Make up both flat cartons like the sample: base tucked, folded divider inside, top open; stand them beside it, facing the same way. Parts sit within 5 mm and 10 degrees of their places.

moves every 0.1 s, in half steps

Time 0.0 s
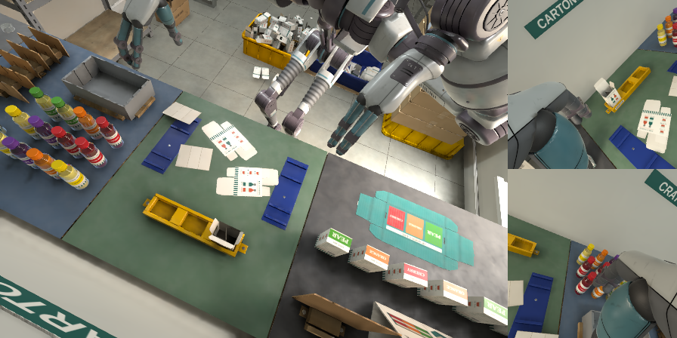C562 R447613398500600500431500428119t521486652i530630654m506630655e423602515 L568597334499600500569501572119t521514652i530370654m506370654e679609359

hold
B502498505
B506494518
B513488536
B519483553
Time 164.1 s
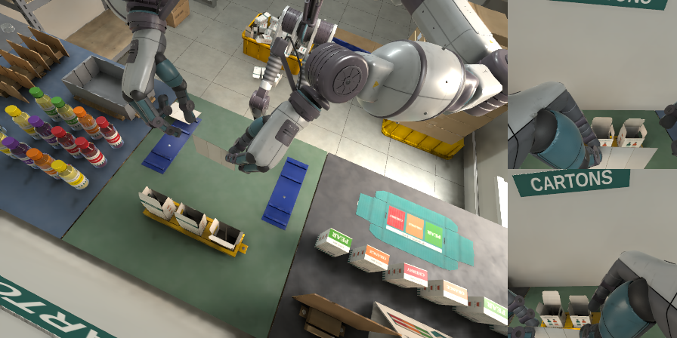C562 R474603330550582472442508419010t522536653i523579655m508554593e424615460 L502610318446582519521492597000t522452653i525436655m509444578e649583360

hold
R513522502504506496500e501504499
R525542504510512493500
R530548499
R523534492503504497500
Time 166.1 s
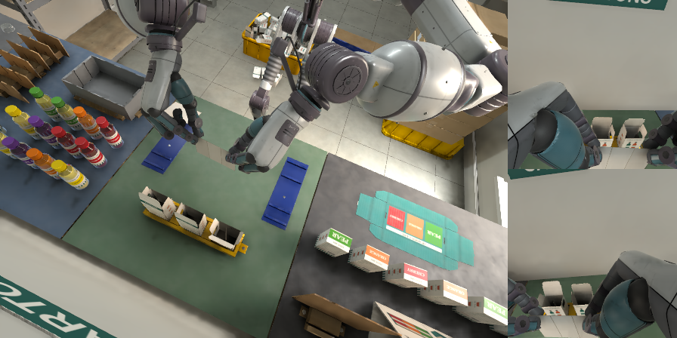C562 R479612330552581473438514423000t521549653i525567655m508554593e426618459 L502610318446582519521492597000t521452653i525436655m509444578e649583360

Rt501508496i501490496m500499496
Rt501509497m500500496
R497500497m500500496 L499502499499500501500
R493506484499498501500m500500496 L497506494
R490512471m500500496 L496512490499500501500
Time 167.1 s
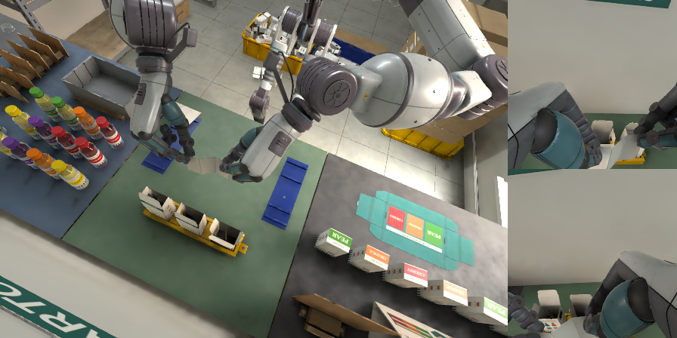C562 R475616318551582473440511421000t521550653i525566655m509554581e430619454 L499615314444581516520494598000t521451653i525435655m509444578e647586359

R495512463497500503500m500501498 L483512485499498501500
R497512465e512496483 L482514484497498503500e484504498
R498512466497498500500e510494482 L481514482e483502497
R500512467 L478512482499498501500
R500514467499500501500 L478514482499498501500
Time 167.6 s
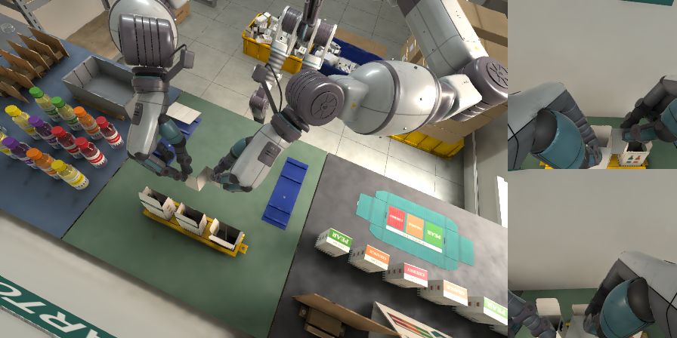C562 R475619310551582472441510420000t521550653i525566655m509555579e433618449 L494618309443581514519496598000t521451653i525435655m509444578e642587358

R500510467497500503500 L477512478
R499508470 L477510475
R499508473 L477510472
R498506474 L477508472499498501500
R494506473 L481508471
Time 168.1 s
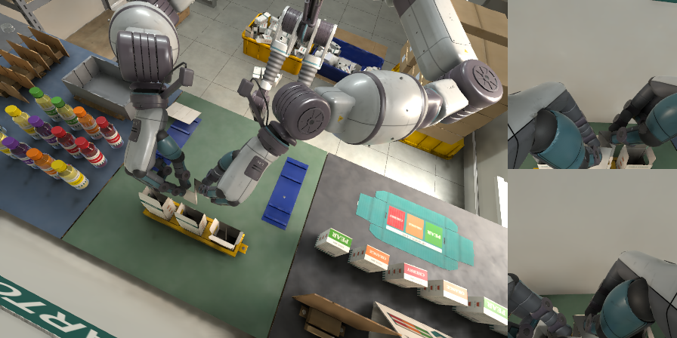C562 R475621303550582472441508420000t521550653i525566655m509555579e437617444 L489620303442581514518497598000t521451653i525436655m509444578e635589357

R491506473 L485506473e480496497
R488504473 L488506473
R488504476 L488504476
R491504478 L489504480
R492504483 L492502483
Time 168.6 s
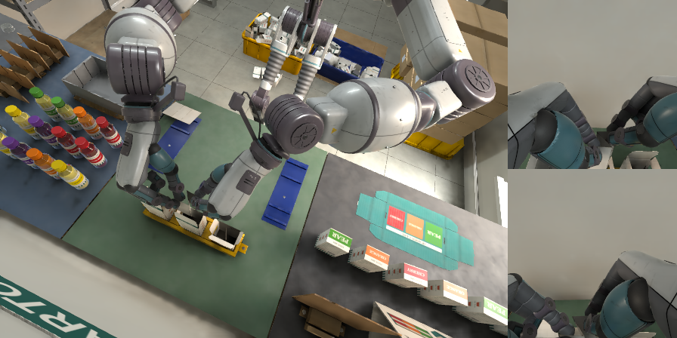C562 R472623295550582472441508420000t521550653i525566655m509555579e440615440 L485622296442580513518497598000t521451653i525435655m509444578e630589357

hold
L499500496
hold
hold
hold
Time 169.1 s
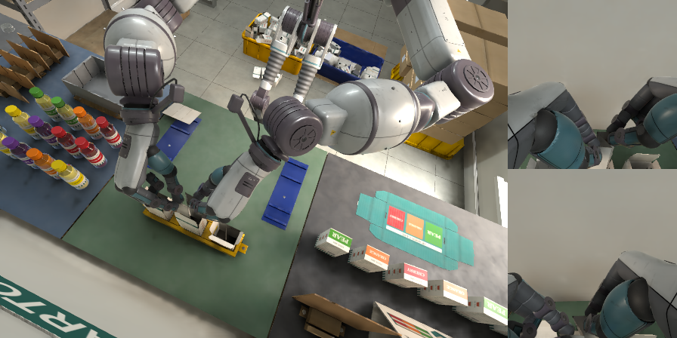C562 R472623295550582471441508420000t521550653i525566655m509555579e441615439 L485622296442580513518497598000t521451653i525436655m509444578e629589357

R499518499 L500518500
R500536497 L501536499
R500546497 L500548497
R500542497e500514508 L500542497e500514503
R499532499 L499532499
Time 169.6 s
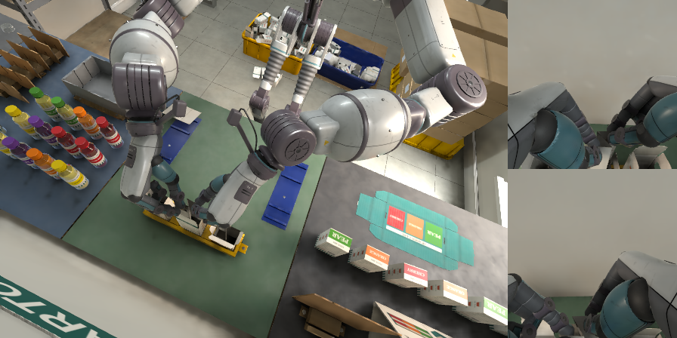C562 R471632294550582472441508420000t521550653i525566655m509555579e441618440 L485631295442580513518497598000t521451653i525435655m509444578e629593357

R500524500 L500524500
R500512500
R500506500t502506498i501494498m500500499 L501506501t502494498i501505498
R497500500t500502499i500498499 Lt501498499i500502499
Rt500499500i500501500m500500501 L504502502t500501500i500499500
